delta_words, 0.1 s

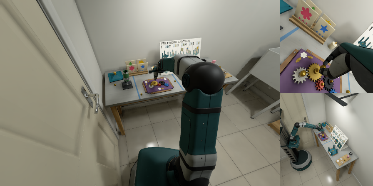R 131 545 643, 0 100 0, -7 0 100, 3, tips 15 34 124, 16 60 125, 7 45 63. Base. Head 8 49. Camera 622, 0 75 66, 100 0 0

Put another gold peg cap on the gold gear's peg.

R down 8 close 3t501510497i501491497m500500500 B500500500
